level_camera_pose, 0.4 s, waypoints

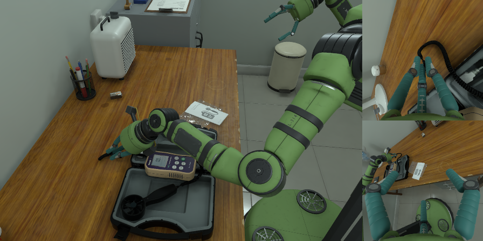R 329 418 1027, -84 51 -19, -17 8 98, 102. L -211 634 595, -71 69 14, 50 35 79, 13. Camera 688, 0 65 76, 100 1 0
R582604507416551481483508598102 L447658399429569514550535579013

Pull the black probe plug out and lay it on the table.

R582605507416551481482508598102 L443666400430570513550535579006
